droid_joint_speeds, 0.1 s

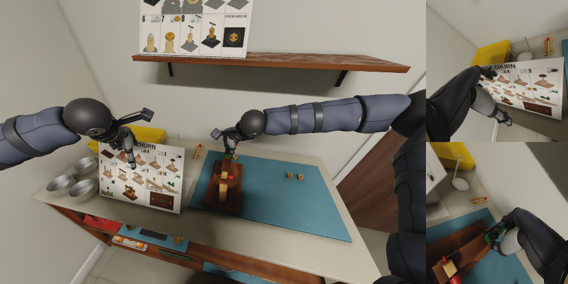R joints 115 43 -117 115 64 -58 73, 553 -143 255, 4 -2 -100, 99 16 4, 10, tips 15 29 124, 17 64 125, 7 45 63, -10 42 56, -22 42 51. L joints 98 51 -83 119 64 -94 81, 521 200 316, 0 0 -100, -96 -26 0, 96, tips 15 13 123, 24 -106 124, 6 -106 125, -10 -40 66, -21 -39 59. Torso joints 705. Base. Camera 135 -13 648, 77 -12 -63, -15 -99 0

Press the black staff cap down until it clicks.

[0.00, 0.00, 0.00, 0.00, 0.00, 0.00, 0.00, 0.84, 0.000, 0.000, 0.000, -0.008, 0.011, 0.000, 0.000, 0.000, 0.040, 0.010, -0.020, 0.010, 0.004, -0.013, 0.049, 0.00, 0.00, 0.00, 0.00, 0.00, 0.00, 0.00, 0.00, 0.000, 0.000, 0.000, 0.000, 0.000, 0.000, 0.000, 0.000, 0.000, 0.000, 0.000, 0.000, 0.000, 0.000, 0.000, 0.000, 0.000, 0.000, 0.00]
